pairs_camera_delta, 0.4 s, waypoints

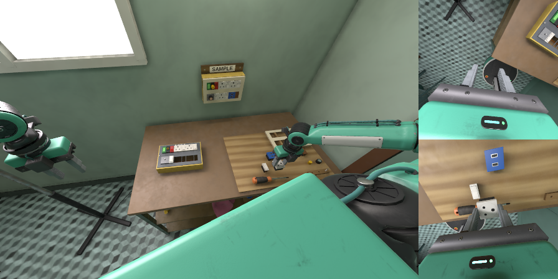R 348 117 692, 0 66 75, 99 -12 11, 43. L -435 101 439, -1 66 75, 92 -30 27, 48. Base. Head -24 49. Camera 713, 0 -66 -75

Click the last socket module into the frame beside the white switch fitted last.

R: position x=-151 y=-13 z=+11 rotation rx=+0.3 ry=-17.0 rz=-19.3 grip=-10 | L: position x=+0 y=+0 z=+0 rotation rx=+0.1 ry=+0.0 rz=-0.1 | head pan=+0.1 tilt=+0.1
